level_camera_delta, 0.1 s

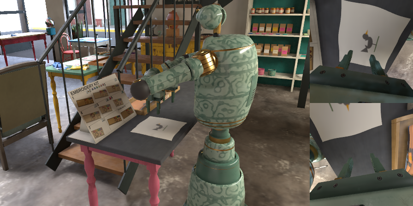R 75 577 1621, 0 100 0, -89 0 46, 51. L -19 577 1432, 0 100 0, 89 0 -45, 51. Base. Camera 1520, -1 35 94, 100 2 0

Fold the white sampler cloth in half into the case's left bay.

R500500500 L500500500 B499540500
